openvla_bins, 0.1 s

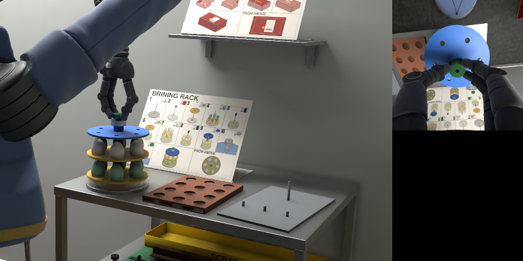R -245 -57 1850, -5 98 21, -80 -16 58, 25, tips 0 -27 176, 15 18 177, -15 23 178. Base. Camera 1358, 4 -98 -20

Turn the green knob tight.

128 128 127 128 139 130 17 128 128 128 128 128 128 128 128 128 128 128 128
